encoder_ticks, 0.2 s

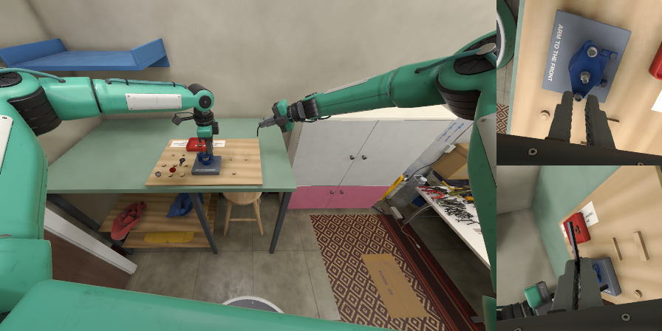R joints 117 11 -146 71 -141 -38 -15, 761 20 177, 21 84 -50, -11 -48 -87, 4. L joints 110 37 -116 90 106 -76 149, 648 222 114, 0 0 -100, 98 20 0, 14. Torso joints 581. Camera 138 10 536, 71 8 -70, 11 -99 0
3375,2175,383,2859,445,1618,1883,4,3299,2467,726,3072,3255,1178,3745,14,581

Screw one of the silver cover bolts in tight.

3375,2175,383,2859,445,1618,1883,0,3290,2467,724,3074,3248,1188,3757,14,581
